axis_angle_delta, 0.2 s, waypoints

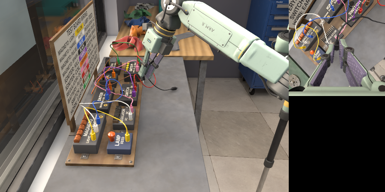R 736 76 212, 38 -10 -92, -72 -65 -23, 11. Base. Camera 697 854 594, 5 -85 -52, -100 -4 -2

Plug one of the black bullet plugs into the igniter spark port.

position: 3.1 -0.9 -0.6; rotation: -0.71 -0.54 0.46 9.8; gripper: 0.0
base: 0.0 0.0 0.0
